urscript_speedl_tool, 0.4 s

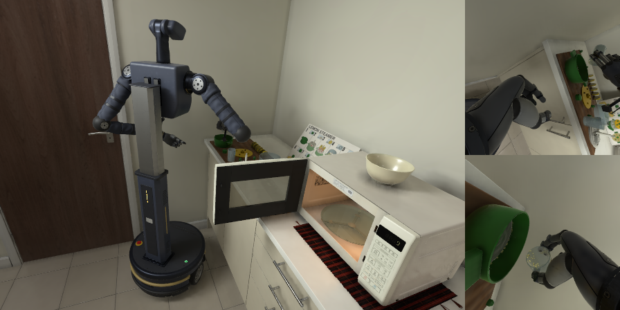R -14 571 1711, 39 43 81, -90 0 43, 42, tips 15 18 124, 24 75 125, 6 75 125, -10 43 56, -22 42 50. L -300 640 1564, 91 18 -37, -22 -53 -82, 10, tips 15 -30 124, 15 -64 125, 6 -44 74, -10 -40 66, -22 -39 59. Base. Camera 701, 3 41 91, 100 -6 0

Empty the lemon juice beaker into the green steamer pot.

speedl(in_tool([-0.008, 0.000, 0.046, 0.01, 0.90, -0.01]), a=5) # right
rq_move(182) # right
set_thumb([0.000, 0.000, 0.000]) # right
set_index([0.000, 0.000, 0.000]) # right
set_middle([0.000, 0.000, 0.000]) # right
set_ring([0.000, 0.000, 0.000]) # right
set_little([0.000, 0.000, 0.000]) # right
speedl(in_tool([0.000, 0.000, 0.000, 0.00, 0.00, 0.00]), a=5) # left
rq_move(230) # left
set_thumb([0.000, 0.000, 0.000]) # left
set_index([0.000, 0.000, 0.000]) # left
set_middle([0.000, 0.000, 0.000]) # left
set_ring([0.000, 0.000, 0.000]) # left
set_little([0.000, 0.000, 0.000]) # left
set_base([0.000, 0.000, 0.000])
